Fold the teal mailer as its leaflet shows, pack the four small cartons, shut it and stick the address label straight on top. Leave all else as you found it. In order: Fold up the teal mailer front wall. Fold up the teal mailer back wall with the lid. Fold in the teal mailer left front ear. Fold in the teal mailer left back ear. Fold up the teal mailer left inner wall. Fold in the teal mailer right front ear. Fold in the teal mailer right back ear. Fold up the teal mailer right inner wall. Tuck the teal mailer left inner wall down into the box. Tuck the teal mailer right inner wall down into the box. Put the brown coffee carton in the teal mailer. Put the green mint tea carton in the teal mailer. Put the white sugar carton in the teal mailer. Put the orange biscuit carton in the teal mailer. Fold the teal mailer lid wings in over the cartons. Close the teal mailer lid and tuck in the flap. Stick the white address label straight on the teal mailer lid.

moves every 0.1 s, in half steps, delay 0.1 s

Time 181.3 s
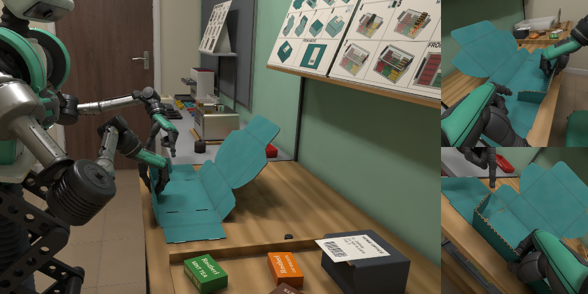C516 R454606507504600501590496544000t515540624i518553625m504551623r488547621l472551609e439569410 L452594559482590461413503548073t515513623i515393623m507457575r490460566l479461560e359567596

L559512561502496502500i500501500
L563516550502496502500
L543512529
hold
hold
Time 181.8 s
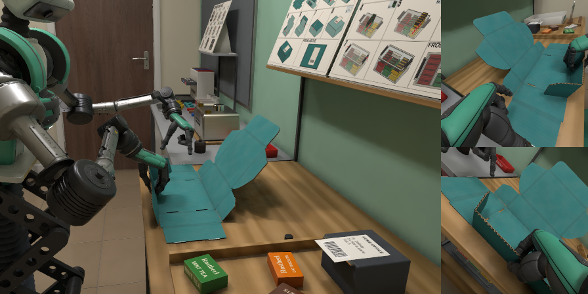C516 R454606507504600501590496544000t515540624i518553625m504551623r488547621l472551609e439569410 L464597574481590461411501546072t515513623i515395623m507457575r490460566l479461560e372567596

hold
hold
hold
L532516504
L559532509
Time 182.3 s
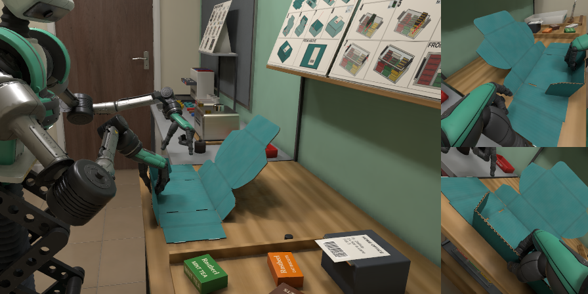C516 R454606507504600501590496544000t515540624i518553625m504551623r488547621l472551609e439569410 L465597574481591462411501546072t515513623i515395623m507457575r490460566l479461560e371567596

L574540503
L569540492
Rt499527487i502483492m501496498r500499499 L547534463
L521522440
L488496444
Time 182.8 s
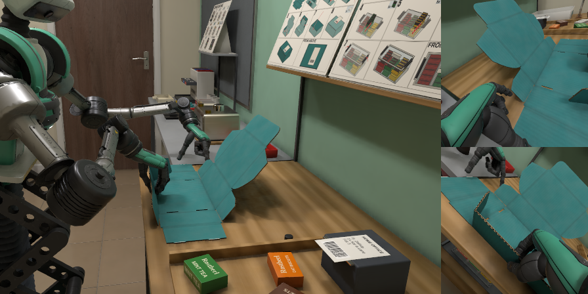C516 R454606507504600501590496544000t515540624i518553625m504551623r488547621l472551609e439569410 L480606570481590462411501546072t515513623i515395623m507457575r490460566l479461560e387568590

L466472464
L451466474
L449470470
L456478461500500502500
L468482450
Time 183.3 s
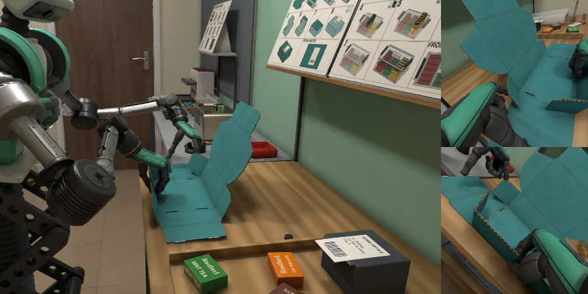C516 R454606507504600501590496544000t515540624i518553625m505551623r487547620l472551609e439569410 L470600560482591462411501546072t515513623i515394623m507457575r490460566l479461560e377571591

L483488440
L499492437i502502500
L517498438i502503501
L531502443i502503501
L546510455i501504502
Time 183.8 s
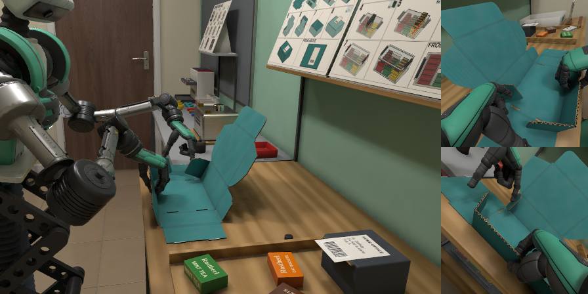C516 R454606507504600501590496544000t515540624i518553625m505551623r487547620l472551609e439569410 L469598545481591462411500546070t515513623i516397624m507457575r490460566l479461560e376573590

L552514470i501504501
L536510484i500504501
L510502497i500503501
L477484511i499502501
L451468526
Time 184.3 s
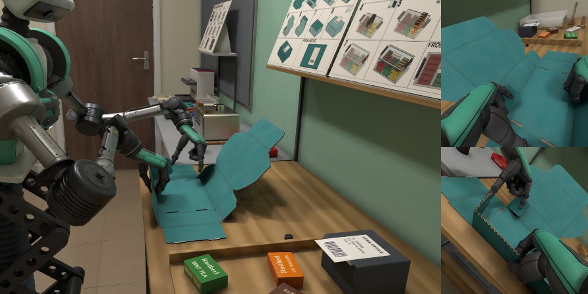C516 R454606507504600501590496544000t515540624i518553625m505551623r487547620l472551609e439569410 L476599540481591462411500546067t515513623i516404626m507457575r490460566l479461560e385574585

L439460539
L442462548500502500500i500495499
Rt500526488m500495498 L444462552504510496500i500491498
L444462552507520493500i500491497
L446462552509528489500
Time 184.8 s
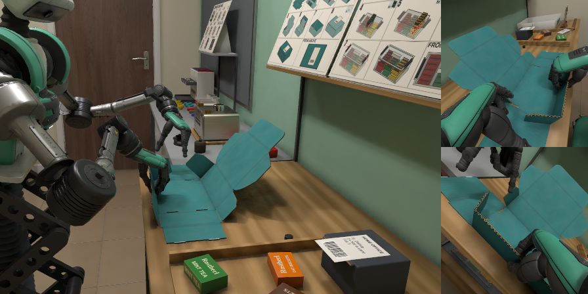C516 R454606507504600501590496544000t516540624i518553625m504551623r487547620l472551609e439569410 L461590551482592465413502549070t515513623i515398625m507457575r490460566l479461560e372570593

L449466554512532487500
L456478565512534487500
L463492572512534487500i500499500
L470502579512534487500
L474506580512534487500
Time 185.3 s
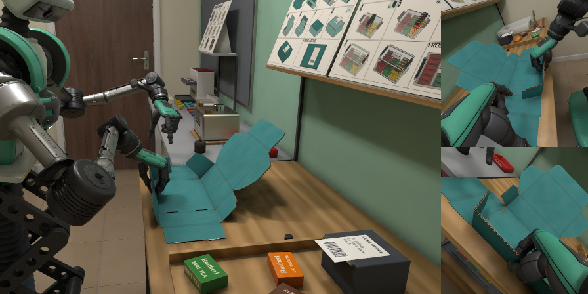C516 R454606507504600501590496544000t516540624i518553625m504551623r487547620l472551609e439569410 L450584568486597479430505571072t515513623i515394623m507457575r490460566l479461560e363562600

L474508580512534487500
L474506580512532487500
L474506580514532488500
L474508580514532488500
L474508580514534488500
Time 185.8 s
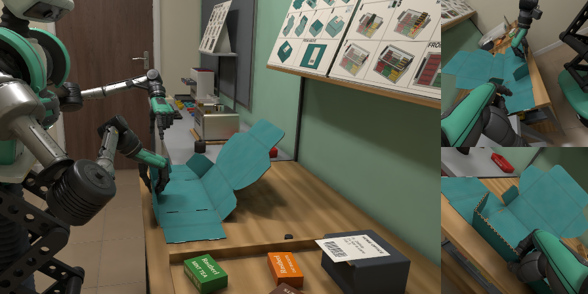C516 R454606507504600501590496544000t516540624i518553625m504551623r487547620l472551609e439569410 L443586589494600493454504589072t515513623i515394623m507457575r490460566l479461560e359557603

L475506574512532487500
L484504546507520493500
hold
L502500502
hold
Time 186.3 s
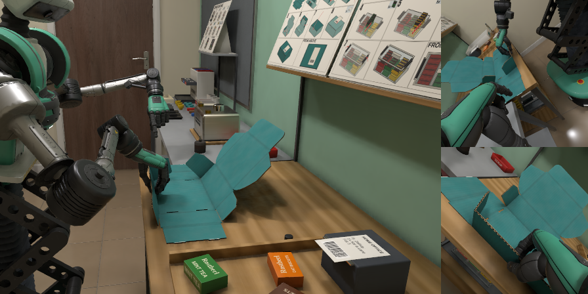C516 R454606507504600501590496544000t516540624i518553625m504551623r487547620l472551609e439569410 L439587601500600499471501596072t515513623i515394623m507457575r490460566l479461560e358554605

hold
Li500501500
Lt517494502i501493498m499500506r500500501
Lt546463498i504480491m498489531r499500517l500501504
Lt559432481i508472484m497446550r496473548l496493529
Lt540410461i510471477m498402529r491422547l488458544
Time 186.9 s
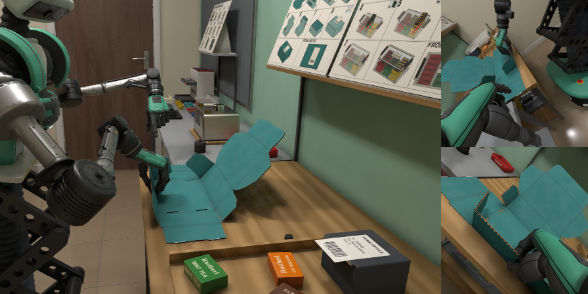C516 R454606507504600501590496544000t516540624i518553625m504551623r487547620l472551609e439569410 L439587601500600500471500596062t546495624i518382618m505454594r490461575l479462562e358554605

Lt500415454i508479481m500401496r493402517l477425526
Li504489489r496423488l482428501
Lt479475486i501495494l495453482
Lt490493497i500498497m500495494r500489491l501486490
R502506498 L500506500t494496499i500499499r500494494l502493494
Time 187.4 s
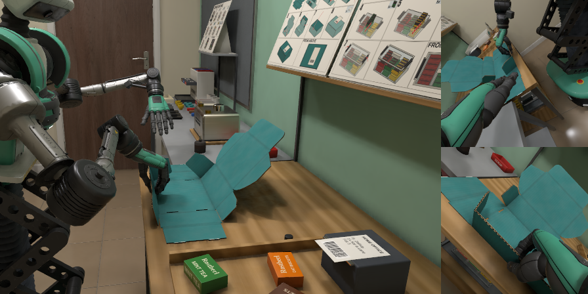C516 R454606507504600501590496544000t516540624i518553625m504551623r487547620l472551609e439569410 L439587601500600499471500596031t560399576i526358599m504348603r483360603l459382590e358554605

R510490501497498512500 L491528505i500499499l501496496
R520468504493496523500 L485552508
R525450507492496529500 L483566510i500499498
R523442509492498529500e533472528 L485568506t501500500
R523442507492498529500 L492570499t501500500
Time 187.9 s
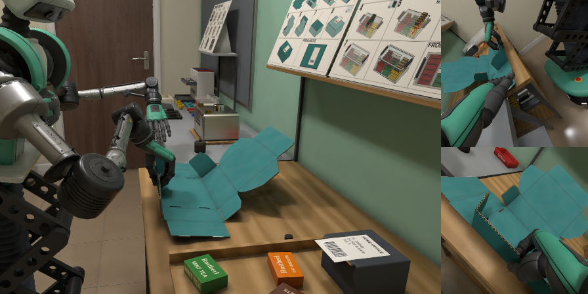C516 R457600508488599496588512545000t516540624i519553625m504551623r487547620l472551609e443567413 L437598603500600499471501596028t555396575i526358600m504347602r482355598l460377585e355556604

R525446507493500527500 L499568490i500499499
R518468504496500518500 L508556471t498499500i500499499
R506490503 L511542457t501500500
R490512497501500494500 L509522461t499500500i500499498
R483526494504500484500 L505506478500500498500t502500500
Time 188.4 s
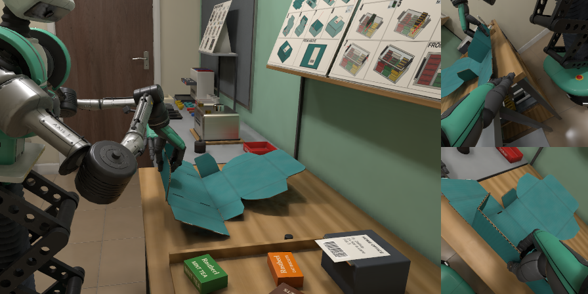C516 R461591509473596492585527545000t516540624i519553625m504551623r487548620l472551609e448562419 L438612597500600499471500596028t556396575i526359600m504347602r482355598l460377585e355562600

R481536494504500480500 L503496488t499500500i500498497
R482538496504500480500 L505492489
R484538496506500481500 L506488487t498499500
R487538494506500481500 L504480484t499499500
R489538495506500483500 L505460476m500500501
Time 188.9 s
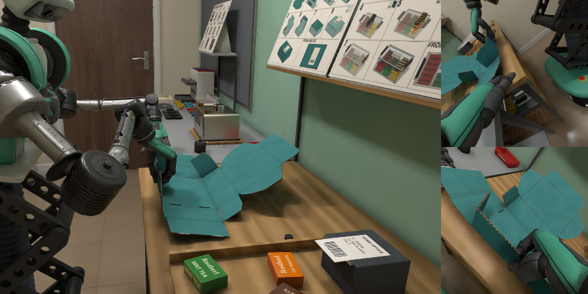C516 R457600508490599497588510545000t516540624i519553625m504551623r487547620l472551609e444566414 L439611593500600499471501596029t556397575i526357597m504347602r483355598l460377585e355563599

R490538497504500482500 L508442467
R492530499504500482500 L511438455t501500500m500499500
R492520499504500484500 L514444447
R494512497504500484500 L519452442t499500500m500499498
R494512497504498484500 L525458441t497499500m500498497
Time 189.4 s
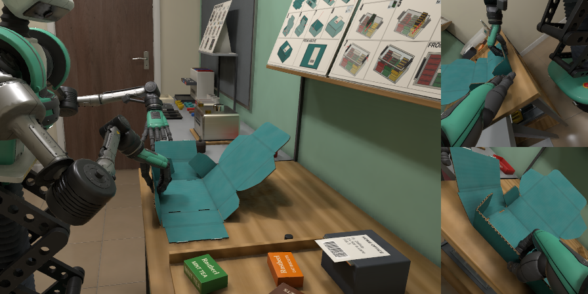C516 R455606507506600502589494545000t516540624i518553625m504551623r488547620l472551609e439569410 L441597583501600500471500596029t557397574i526357597m504348604r483355598l460377585e356561601

R494512497504500484500 L533464440
R494512497504500486500e495502491 L541470440t496498500
R494514497504500486500 L546478439500500500500t501500500m499497496
R494512497504500486500 L547488439m499497496
R496512498501500490500 L546498437m499497496
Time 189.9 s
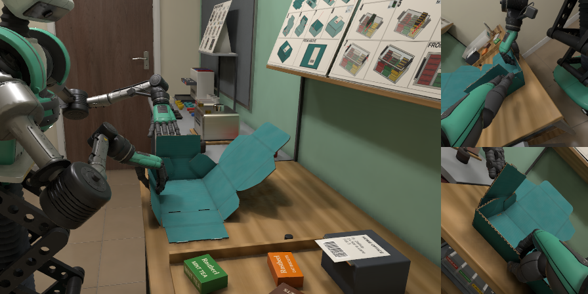C516 R454607507521598506587479545000t516540624i518553625m504551623r488547620l472551609e438569408 L451590567500600500471500596028t554396574i526357597m505347603r483355598l460377585e366563599

R498512498 L544508437t502501500
L534520434t501500500m499499498
L526526437m498499499
L513520457t499500500
Rt501526488r500500501 L503506490
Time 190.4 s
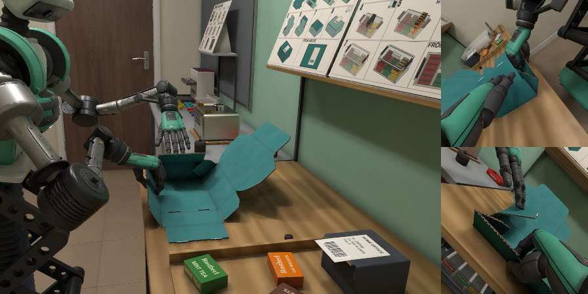C516 R454607507524597507586475545000t516540624i518553625m504551623r488547620l472551609e437570408 L459593551500600500471500596030t556396574i526357597m505346601r483355598l460377585e378568593

L486482535
L473462571
L463456590
Ri501483492r500501500 L461458594m501501501
L462460596m501501501
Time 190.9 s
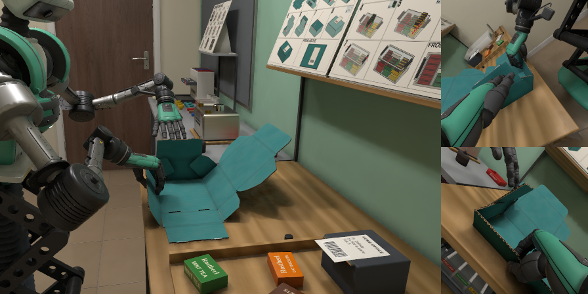C516 R454607507524597507586475545000t516540624i519553625m504551623r487547621l472551609e437570407 L454586564501600500471501596030t555396574i526357597m503346600r483355598l460377585e373565598

Ri500484493 L466460599
Rt496525488i498487494m500495497r501498499 L474460600m501500501
L483462597
Ri501482492r501497499 L490476563
Ri499483493r500498499 L497490526
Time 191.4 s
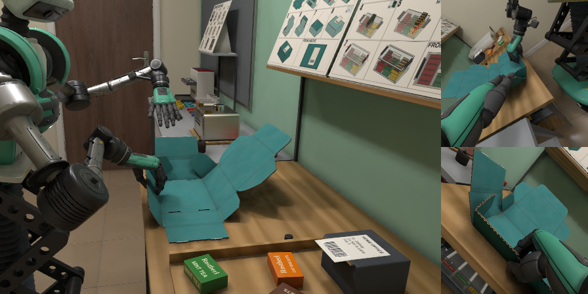C516 R454607507524597507586475545000t516541624i521554625m504551623r488548621l472551609e437570407 L447577588501600500471501596030t555396574i526357597m504346602r483355598l460377585e366556604

hold
Rt499524489i503480491m501495498
R502508498t499518492i502484493m501496498r500499499
R506504501500506498500t499506498i500495498m500499500r500499500
R508498501500510496500t499500500i497500500m499501500r500501500
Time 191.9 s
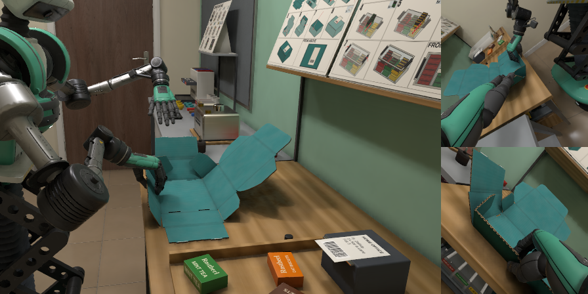C516 R454607507524597507586475544000t517540624i522554625m504551623r488547620l472551609e437570407 L447576590500600500471500596030t555396574i526357597m504346602r483355598l460377585e366555605

R506498503t498500500i495502500m499502500r500502501l500502500
R504498500500504498500t498499500i498503500m500503500r500503500l500503500
Rt499499499i499503500m500503500r500503500l500504500
R500498500500500502500t499495500i500506500m500506501r500507500l499507500
R498498500497500510500t500489500i501511500m500512501r500516501l501514500
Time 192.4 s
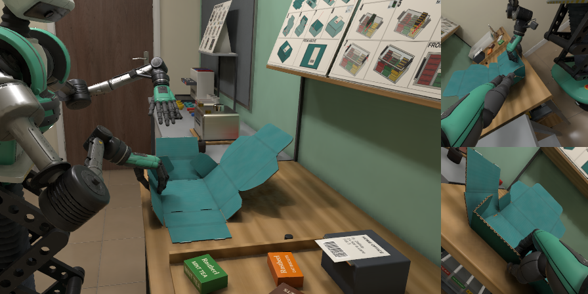C516 R455606507527596506587473540004t515537624i517557625m503555623r488551621l472555609e436571409 L447576590500600500471500596030t555396574i526357597m504346602r483355598l460377585e366555605

R498498500496500520500t500484500i502515500m500516501r500520501l499518500
R496498500495500526500t500481500i502518500m501518501r500521500l501521500
R496498500495500526500t500481500i502518500m501519501r500519500l499519500
R496498500493500525500t500485500i502514500m501515501l501515500e511492507
R496492498493500523500r500510500
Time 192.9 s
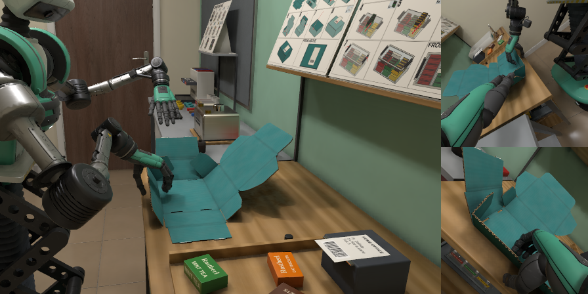C516 R454606507509600502591491541051t515514624i520580625m504579625r487579622l471582610e437571410 L447576590500600500471500596030t555396574i526357597m504346602r483355598l460377585e366555605

R496460500496500516500i501503500m500504500
R496426500
R500406496
R506410487500498500500e528474505
R523436462504488504500
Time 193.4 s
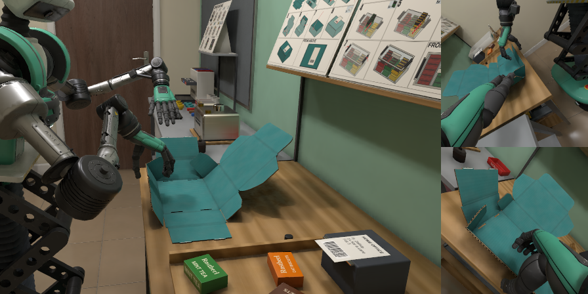C516 R453594506500600500591500541063t515508624i521585625m504585625r487586622l472588610e442568413 L447576590500600500471500596030t555396574i526357597m504346602r483355598l460377585e366554605

R542462438507478507500
R554482422511470509500
R554490418513468512500
R554494418513468512500
R556494420513468512500
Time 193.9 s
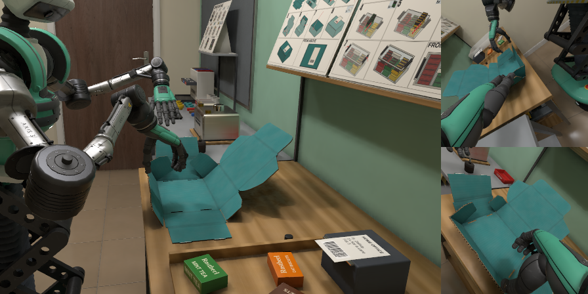C516 R464584489492599506579503561063t515508624i521585625m504585625r487586622l472588610e438556392 L447576590500600500471500596030t555396574i526357597m504346602r483355598l460377585e366555605

R556494420513468510500
R556494418513468510500
R556494418513468510500
R553492426511470509500
R534494454507480507500
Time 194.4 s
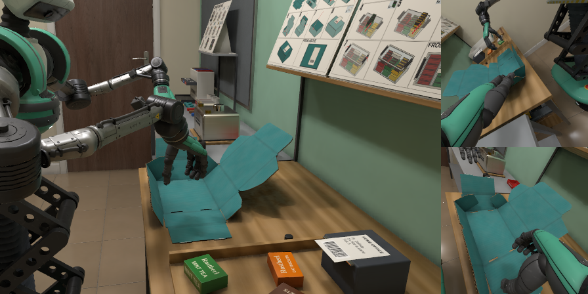C516 R478583469481597513559501581063t515508624i521585625m504585625r487586622l472588610e427541374 L447576590500600500471500596030t555396574i526357597m504346602r483355598l460377585e366555605

R512498483
hold
hold
hold
hold
Lt511507504i500504505m500502502
